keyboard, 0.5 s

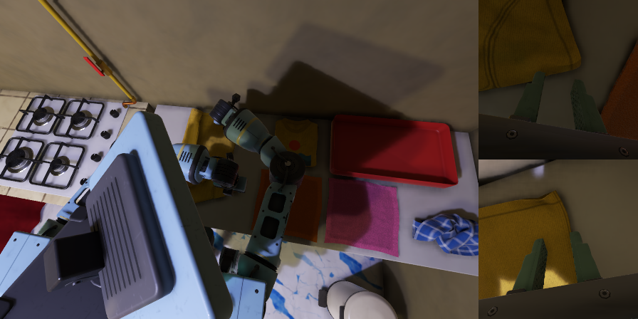R -112 840 482, 8 95 30, 97 0 -24, 28. L -110 839 198, 0 100 0, 97 0 -24, 32. Base. Camera 898, -10 93 35, 99 11 0

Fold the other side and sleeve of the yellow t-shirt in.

R> d5 f28 w11 L> d17 f30 w12
